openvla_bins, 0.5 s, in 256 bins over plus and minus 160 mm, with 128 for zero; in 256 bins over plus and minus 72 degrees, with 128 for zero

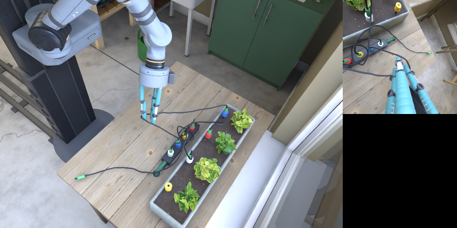R -80 16 960, -12 89 44, -33 38 -86, 30. Base. Camera 973, 5 -57 -82

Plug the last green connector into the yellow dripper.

133 106 111 128 128 128 60 128 128 128
